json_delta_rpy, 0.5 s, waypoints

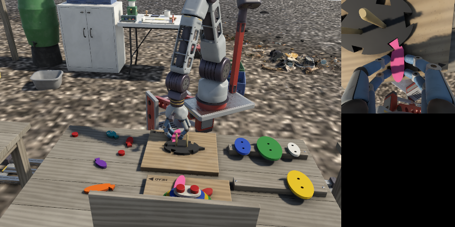R 484 -309 36, 1 0 -100, -68 -73 0, 29, tips 18 -24 146, 18 22 146, -18 21 146, -18 -23 146. Camera 1434 -826 752, -77 40 -49, 45 89 2

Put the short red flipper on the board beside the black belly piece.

{"arm": {"position": {"x": -7.9, "y": -16.0, "z": 25.5}, "rotation": {"roll": 0.4, "pitch": 0.6, "yaw": -0.2}, "grip": 0.33, "thumb": {"thumb_x": 0.0, "thumb_y": -5.2, "thumb_z": 1.0}, "index": {"index_x": 0.0, "index_y": 6.5, "index_z": 1.1}, "middle": {"middle_x": 0.0, "middle_y": 8.4, "middle_z": 1.3}, "ring": {"ring_x": 0.0, "ring_y": -5.9, "ring_z": 1.0}}}
